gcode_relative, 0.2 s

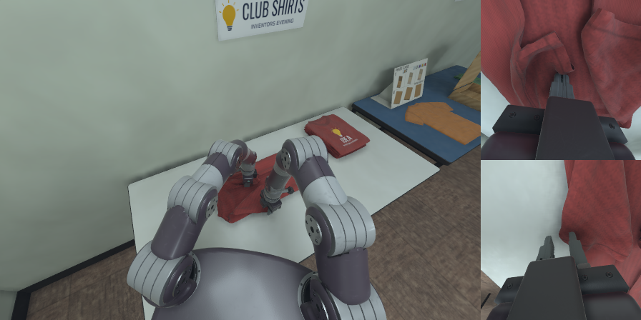R 403 -64 40, 0 1 -100, 81 58 0, 30. L 537 54 20, 0 0 -100, -98 -21 0, 2. Base. Camera 19 11 843, 64 9 -77, 15 -99 0

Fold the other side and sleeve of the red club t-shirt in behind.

T1 G91 G1 X3.2 Y0.4 Z-13.5 A0.0 B0.2 C0.0 S27.3
T2 G91 G1 X0.0 Y0.0 Z0.0 A0.0 B0.0 C0.0 S0.0
